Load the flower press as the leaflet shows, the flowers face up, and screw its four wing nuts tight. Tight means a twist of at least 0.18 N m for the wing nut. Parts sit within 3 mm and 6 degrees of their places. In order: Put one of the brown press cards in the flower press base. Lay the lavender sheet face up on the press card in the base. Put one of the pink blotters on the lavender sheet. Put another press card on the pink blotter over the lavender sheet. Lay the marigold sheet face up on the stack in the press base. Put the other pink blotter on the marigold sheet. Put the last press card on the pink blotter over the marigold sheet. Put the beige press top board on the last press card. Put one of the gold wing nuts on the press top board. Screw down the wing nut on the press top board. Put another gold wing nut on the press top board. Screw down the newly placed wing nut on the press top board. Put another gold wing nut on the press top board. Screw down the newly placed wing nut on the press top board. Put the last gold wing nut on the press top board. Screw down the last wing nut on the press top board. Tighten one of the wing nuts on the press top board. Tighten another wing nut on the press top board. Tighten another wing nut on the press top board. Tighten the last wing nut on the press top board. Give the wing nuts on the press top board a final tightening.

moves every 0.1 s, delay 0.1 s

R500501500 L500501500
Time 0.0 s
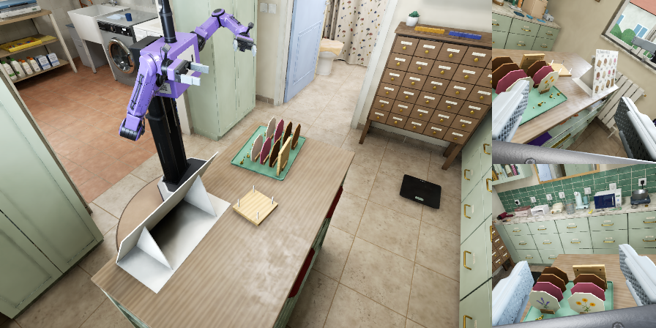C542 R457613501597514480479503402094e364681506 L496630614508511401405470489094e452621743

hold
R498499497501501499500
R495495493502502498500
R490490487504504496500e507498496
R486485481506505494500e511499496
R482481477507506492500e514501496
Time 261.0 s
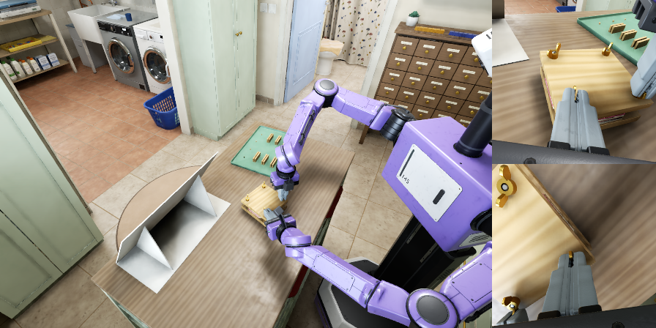C542 R533702421500600500595500530003e574628492 L516700403463537585592500539002e599662302

hold
R499500501500513500500
R499500501500523500500
R499500501500523500500
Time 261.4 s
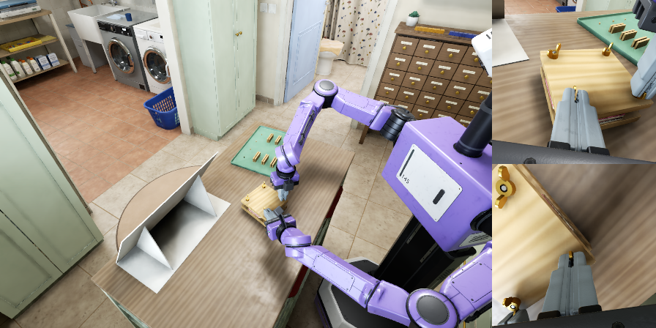C542 R533702421500600500596500528003e574628492 L516700403463537585592500539002e599662303

hold
hold
hold
R499500501500502500515
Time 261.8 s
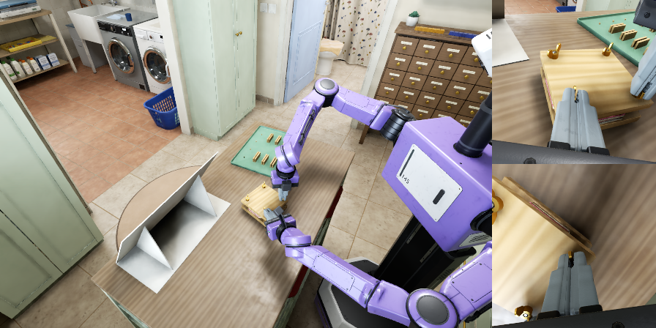C542 R533702421501600500600499510004e574626491 L516700403463537585592500539002e599662303

R499500501500502500512
hold
hold
hold
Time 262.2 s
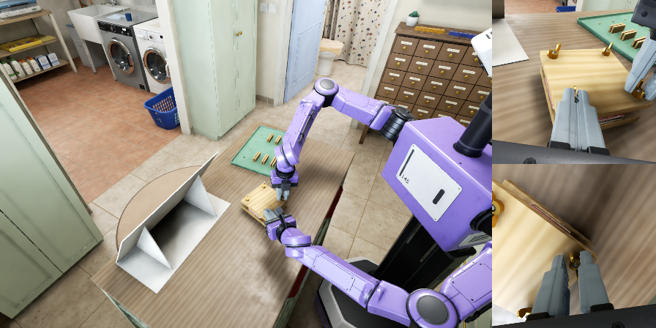C542 R532702421501600500600499508016e574626491 L516700403463537585592500539002e599662302

hold
R500499500
R500494500
R500490500500496500500
R498489502500479501500e502504505
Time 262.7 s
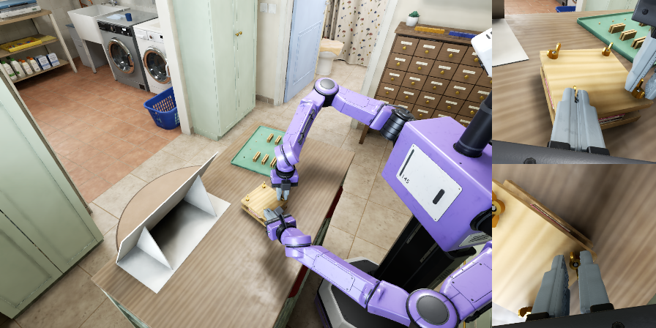C542 R532701421501600500600499508016e574626491 L516700403464537585592500539002e599662302

R495493506500458501500
R489497512500443500500
R484499517500438500500
R479499520500437500500e502515507
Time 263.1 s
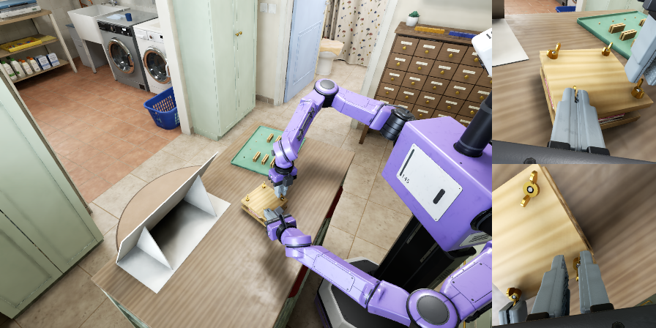C542 R529699425501600500579500561016e575629494 L516700403463537585592500539002e599662302

R477499523500437500500e503516508
R476499524500437500500e502516506
R477500524500437501500e502514505
R479499521500436501500e502511504
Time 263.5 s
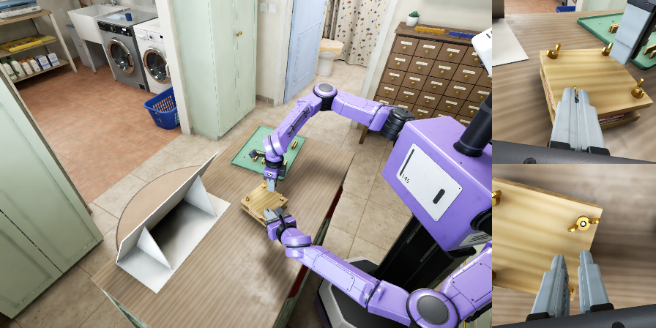C542 R521699433501600500515500599016e576634496 L516700403464537585592500539002e599662302

R483500518500436501500e501513503
R488499511500437500500
R493500507500437500500
R497500503500437501500
